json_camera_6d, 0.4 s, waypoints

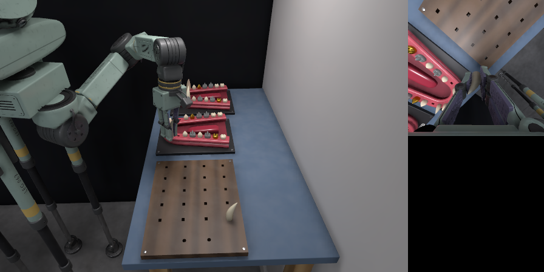R -104 -13 823, -6 84 54, -71 34 -61, 17. Camera 584, -1 -80 -59
{"arm": {"position": [-0.104, -0.013, 0.823], "rotation": [0.699, 0.417, -0.581, -0.713, 0.341, -0.613], "gripper": 0.017}}

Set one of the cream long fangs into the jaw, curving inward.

{"arm": {"position": [-0.096, -0.049, 0.872], "rotation": [0.945, 0.181, -0.271, -0.326, 0.482, -0.813], "gripper": 0.001}}
